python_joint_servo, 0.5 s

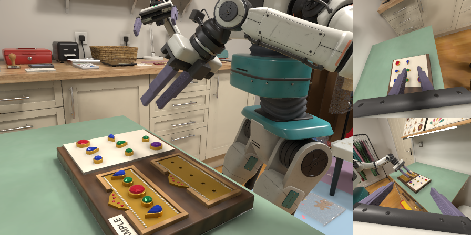R joints 31 45 4 120 -71 85 -8, 412 -151 327, 22 89 -39, 89 -35 -30, 128. L joints 22 65 -18 127 -107 66 -24, 473 226 150, 51 -43 -74, -83 -47 -30, 36. Torso joints 348. Base. Camera 572 831 300, -24 -93 -29, -97 24 3
right.servo_j([0.544, 0.794, 0.070, 2.093, -1.243, 1.476, -0.138])
right.gripper.move(0.128)
left.servo_j([0.392, 1.136, -0.318, 2.213, -1.872, 1.158, -0.413])
left.gripper.move(0.036)
torso.move(0.348)
base.move(0.000, 0.000, 0.000)

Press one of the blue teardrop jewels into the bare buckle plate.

right.servo_j([0.543, 0.793, 0.071, 2.092, -1.242, 1.477, -0.139])
left.servo_j([0.929, 0.696, -0.730, 1.777, -2.026, 1.664, -0.417])
